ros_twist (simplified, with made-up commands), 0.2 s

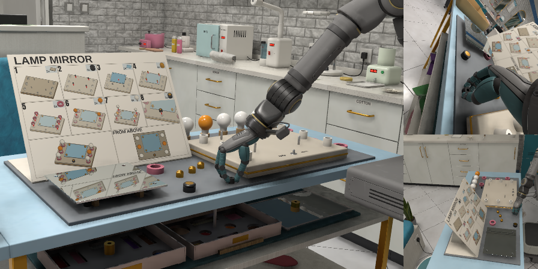R 322 396 863, 0 0 -100, 57 82 0, 8, tips 13 30 104, 20 50 105, 5 50 105. Base. Camera -532 1096 1234, 79 -56 -24, -57 -82 4

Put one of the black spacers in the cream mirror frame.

twist: {linear: {x: 0.008, y: -0.018, z: 0.146}, angular: {x: -0.01, y: 0.00, z: -0.04}}
gripper: {position: 0.000}
thumb: {thumb_x: 0.000, thumb_y: 0.000, thumb_z: 0.000}
index: {index_x: 0.000, index_y: 0.000, index_z: 0.000}
middle: {middle_x: 0.000, middle_y: 0.000, middle_z: 0.000}
cmd_vel: {linear: {x: 0.000, y: 0.000}, angular: {z: 0.00}}
